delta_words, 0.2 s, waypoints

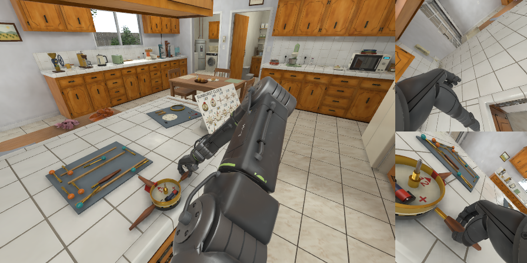R -51 539 550, 0 100 0, -85 0 53, 18, tips 13 25 104, 20 55 105, 5 55 105, -8 33 49, -17 32 46. L -484 182 -350, 0 100 0, 98 0 -22, 81, tips 13 10 103, 18 -89 104, 3 -90 105, -11 -90 102, -24 -88 86. Base. Head -77 30. Camera 572, 0 50 87, 100 0 0

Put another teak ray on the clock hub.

R left 2 close 15t502517494i499492498m500492497r500500499l501500500 L right 0 B500500500 E500500
